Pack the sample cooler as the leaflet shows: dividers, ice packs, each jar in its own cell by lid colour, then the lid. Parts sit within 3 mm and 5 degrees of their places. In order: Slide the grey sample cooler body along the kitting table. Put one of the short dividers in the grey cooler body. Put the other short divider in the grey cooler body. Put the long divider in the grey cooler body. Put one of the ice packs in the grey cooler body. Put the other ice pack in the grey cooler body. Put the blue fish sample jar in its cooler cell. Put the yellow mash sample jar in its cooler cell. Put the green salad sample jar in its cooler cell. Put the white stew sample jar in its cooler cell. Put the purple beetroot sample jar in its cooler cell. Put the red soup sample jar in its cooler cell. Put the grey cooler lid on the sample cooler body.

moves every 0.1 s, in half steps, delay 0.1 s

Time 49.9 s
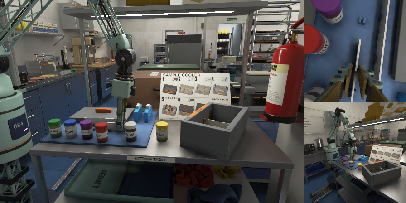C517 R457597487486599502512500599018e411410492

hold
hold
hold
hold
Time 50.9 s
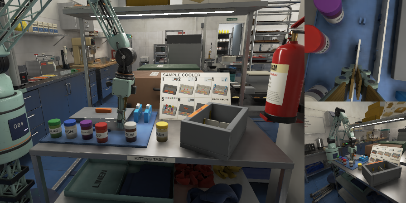C517 R458593487486599502511500599003e410409492

R537430492500476500500
R551440489501468502500
R557448487499464502500
R562460486498464501500
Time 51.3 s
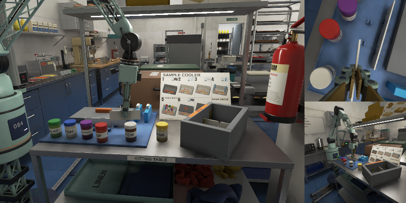C517 R466578485486599499492499600003e404403493

R562468486500462500500
R562476486499462498500
R560482486499462498500
R560486486498462499500
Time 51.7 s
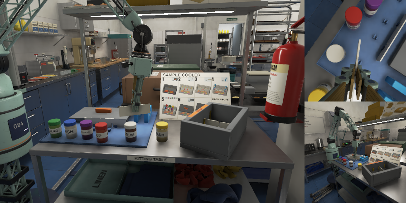C517 R479572482486599496465499594003e407405494

R562486486499462498500
R563490488499464498500
R560492486499464496500
R560492486499462496500
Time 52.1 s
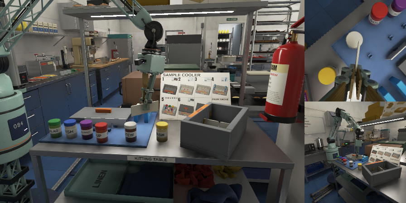C517 R492569479487599493441498581003e411410494

R560492486499462496500
R561494488499462496500
R561494488499462496500
R560492486499462498500
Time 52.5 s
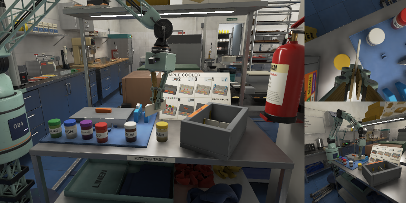C517 R505567476490599490421499561003e416415494

R560494486499464498500
R560492486499464496500
R559494487499462496500
R560492486499462496500
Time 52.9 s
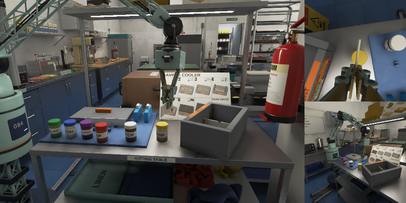C517 R518565474493599488407498537003e421422494

R560494486499462496500
R561494488499462496500
R561492488499464496500
R560492486499464496500
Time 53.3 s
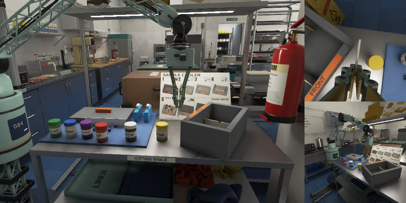C517 R529564471497599487401499513003e426429493

R560494486499462498500
R560496486499462498500
R562496486499464496500
R560496486499464496500
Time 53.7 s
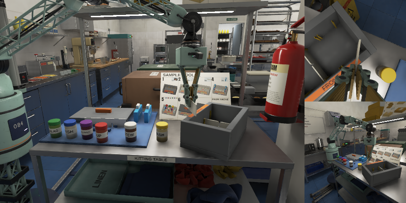C517 R544562468501599487402498482003e431439491

R561496488499462496500
R563500488499462496500
R562502486499462496500
R560506486501464496500
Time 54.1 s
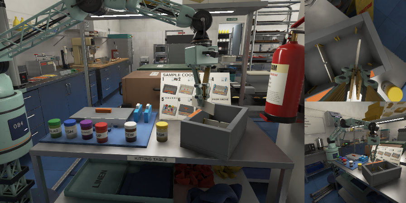C517 R556561465505599487410499456003e437451489

R557510489501466498500
R546518492499474498500
R533522493499482496500
R517516495499490496500
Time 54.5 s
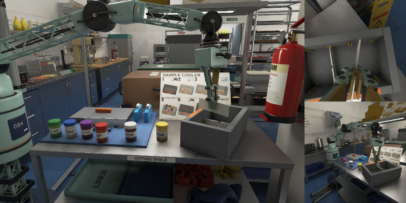C517 R567563463507599489423499437003e443469487

hold
hold
hold
R501518502500498500500
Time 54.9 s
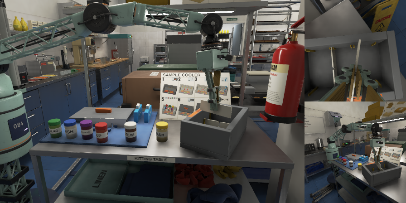C517 R568565463509599489425500434003e444471486

R501536502500494500500
R502542499498484499500
R500530500499476498500
R500522500499472498500
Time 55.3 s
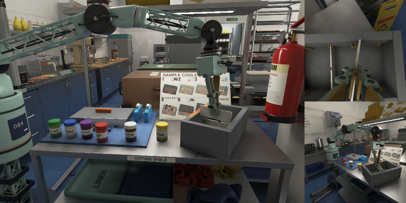C517 R568571463509599489428499430003e444472487

R500526500502476499500
R500530500502484499500
R498534499500492500500
R498536499
